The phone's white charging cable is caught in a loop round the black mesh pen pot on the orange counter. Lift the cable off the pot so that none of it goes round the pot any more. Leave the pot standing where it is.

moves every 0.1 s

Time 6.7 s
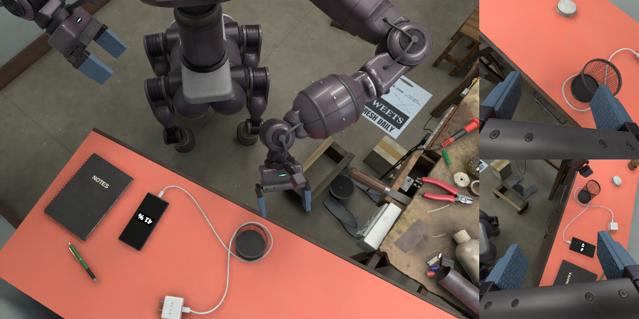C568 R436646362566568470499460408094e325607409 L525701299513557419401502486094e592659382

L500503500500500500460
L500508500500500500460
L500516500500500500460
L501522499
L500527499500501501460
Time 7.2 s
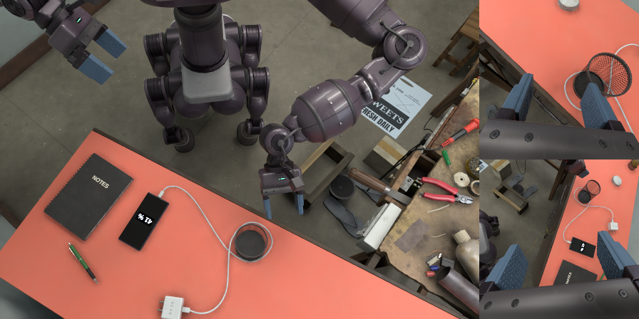C568 R436646362566568470499460408094e325607409 L526707299513558419401502486066e591663383

L500528499500501500460
L500530500500500500467
L500528499
L499526498
L498520494499501500500
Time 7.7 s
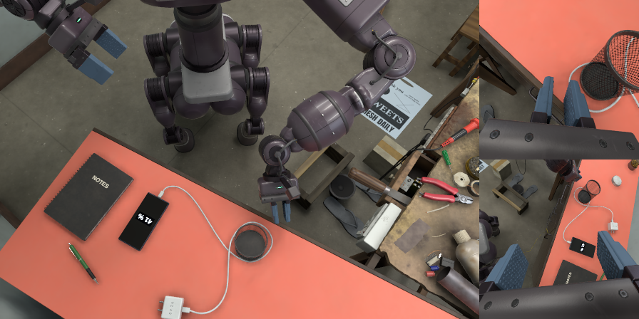C568 R436646362566568470499460408094e325607409 L525722298512557419401501486018e588671383

L496515491
L494509489
L493506487
L493506487
L494509489
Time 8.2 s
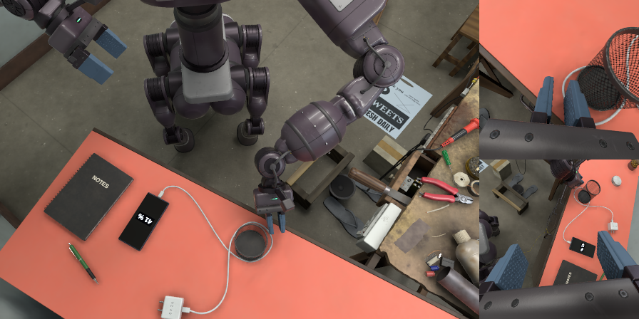C568 R436646362566568470499460408094e325607409 L522727291511557419401501487018e583674381

L496512492
L497513494
L498513495
L499510496
L499507498
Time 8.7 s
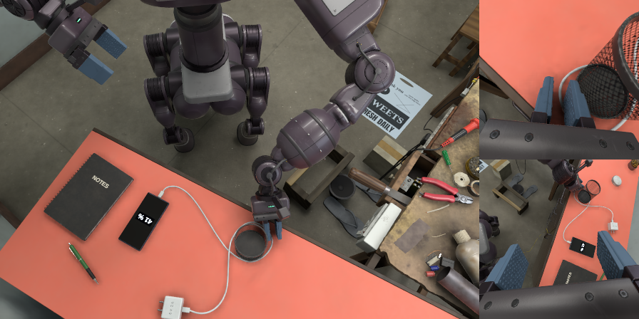C568 R436646362566568470499460408094e325607409 L521733289511557419401501487018e579678379

L500503499
hold
hold
L500502500501500500482
hold
hold
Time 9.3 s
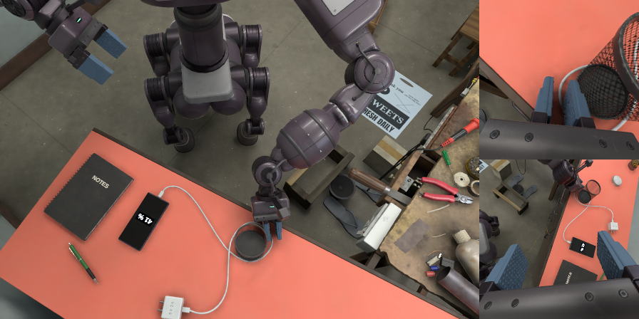C568 R436646362566568470499460408094e325607409 L521733289511557419401501487018e578678379

hold
hold
hold
hold
L502499499
L502496499
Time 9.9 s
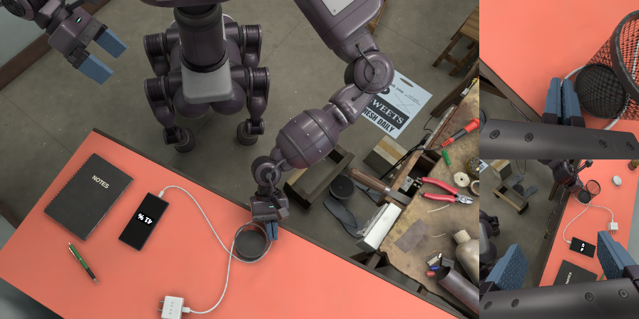C568 R435646362566568470499460408094e325607409 L521733289511557419401501487002e578678379

L501488499
L499481499
L499475498
L498473497
L499469496
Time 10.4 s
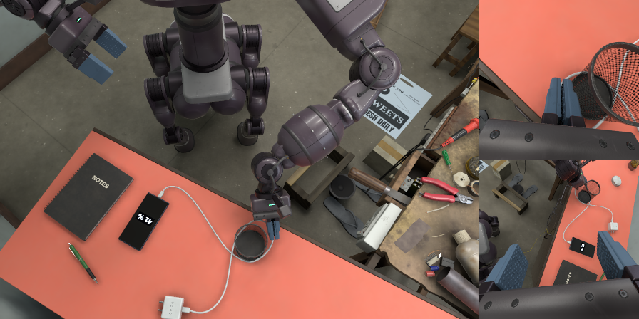C568 R436646362566568470499460408094e325607409 L520723288511557419401501487002e580673378

L498468496
L496466495
L493468494501499500500
L488469493501497501500
L483471493502496501500
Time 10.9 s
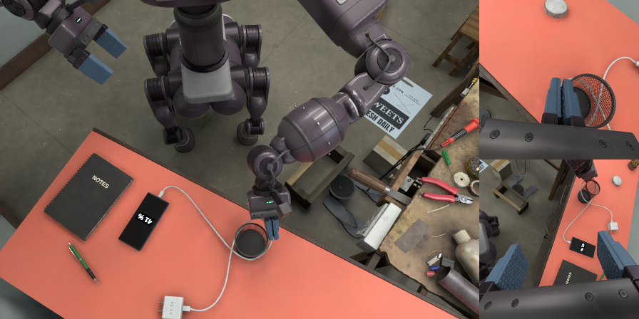C568 R436646362566568470499460408094e325607409 L517706285512558420401501485002e580664374

L481475493503496501500
L482480493503496501500
L487487495502497501500e486491490
L491492497501498501500
L496495499
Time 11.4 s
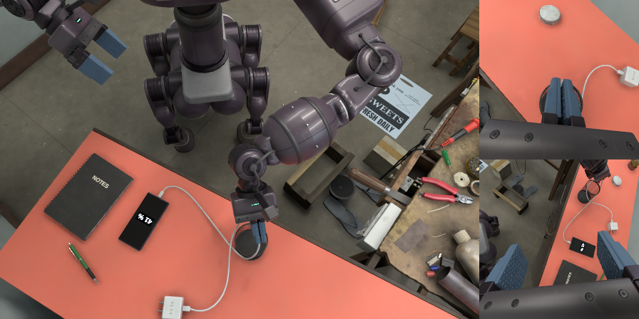C568 R436646362567568470499460408094e325606409 L510697282516561423402500479002e573659368

hold
hold
hold
hold
hold
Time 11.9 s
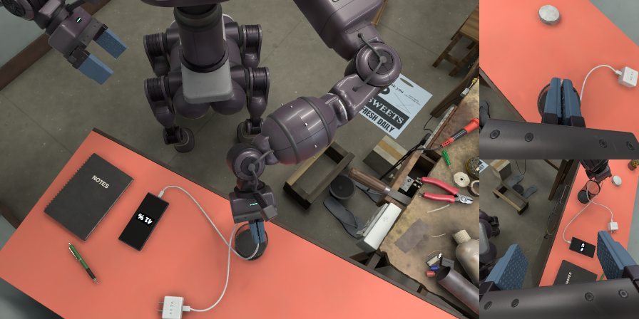C568 R435646362566568470499460408094e325606409 L509697282516562423402499479002e572659368

L494501498502498500500
L486502496503496501500
L472502494505493501500
L463503492506490502500
L457503492507488502500
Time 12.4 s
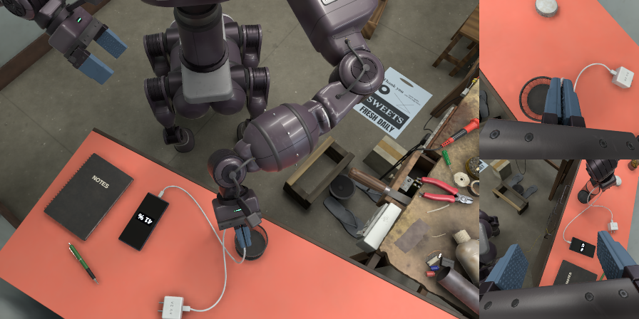C568 R436646362566568470499460408094e325606409 L500698280522567429405499470002e560660363

L459506494507487503500
L469514501508486503500
L481524509508486504500
L494535518507487504500
L502540522507487504500
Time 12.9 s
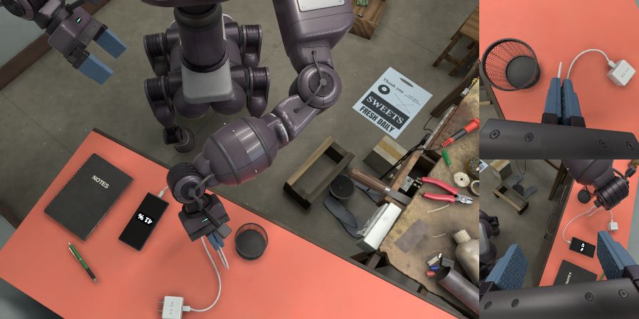C568 R435646362566568470499460408094e325606409 L486707282533577445415499448002e541666359

L504542519506490504500
L501541513505493504500
L498540507504497503500
L495536502503500502500
L489527494502505501500
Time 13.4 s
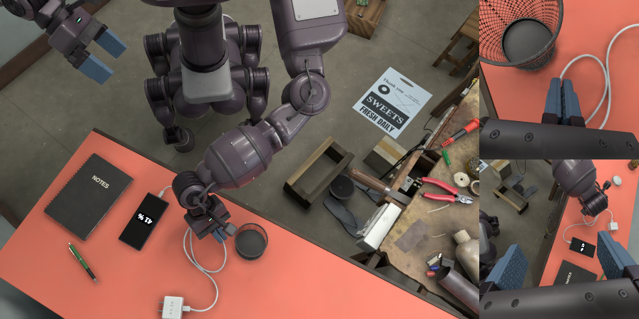C568 R436646362566568470499460408094e325606409 L486728288534583456421500439002e537677362

L482518487501509501500
L476508481500511500500
L475504480500512500500
L479502484500510500500
L487500489499507501500
